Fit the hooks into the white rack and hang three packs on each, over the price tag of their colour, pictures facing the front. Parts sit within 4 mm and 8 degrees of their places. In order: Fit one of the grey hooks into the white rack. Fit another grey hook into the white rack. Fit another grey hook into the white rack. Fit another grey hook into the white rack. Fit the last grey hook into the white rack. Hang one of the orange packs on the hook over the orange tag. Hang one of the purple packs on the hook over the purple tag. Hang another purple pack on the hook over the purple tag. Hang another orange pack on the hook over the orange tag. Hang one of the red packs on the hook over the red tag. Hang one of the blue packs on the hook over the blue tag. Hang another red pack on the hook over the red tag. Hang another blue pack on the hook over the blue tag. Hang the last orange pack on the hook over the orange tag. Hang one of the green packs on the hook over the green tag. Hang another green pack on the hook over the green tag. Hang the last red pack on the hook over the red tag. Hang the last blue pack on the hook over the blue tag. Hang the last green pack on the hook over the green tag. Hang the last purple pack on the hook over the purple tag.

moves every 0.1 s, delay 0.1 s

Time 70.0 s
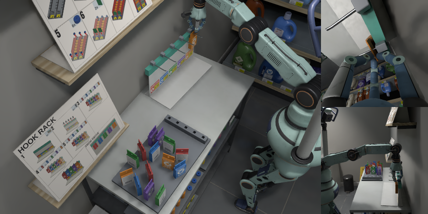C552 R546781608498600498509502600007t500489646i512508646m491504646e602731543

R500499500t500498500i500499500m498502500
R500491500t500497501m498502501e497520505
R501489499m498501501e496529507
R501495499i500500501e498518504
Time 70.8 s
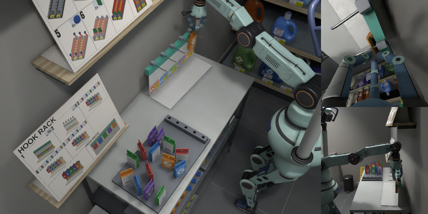C552 R546778608498600498509502600012t500486647i512507647m488507647e601739545

R500488500503500502500e510443485
R502484498504500503500e510453486
R500486496503500503500t500496500i503502500m497501500e508468488
R493484484503499503500
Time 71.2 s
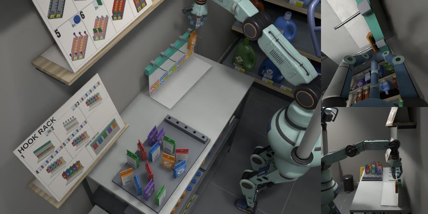C552 R547772607494600502509498600013t500486647i513507647m487507647e605720539

R487487466503499502500
R482494450502499501500m499501500
R480500443501499500500
R479505442500499499500
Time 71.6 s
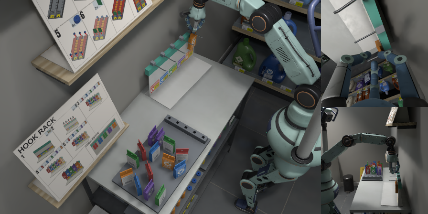C552 R539769588492600506507495600019t500482647i515509647m485509647e606701524

R478506442499498499500
R478506441498498499500
R478507442
R478508442499499499500
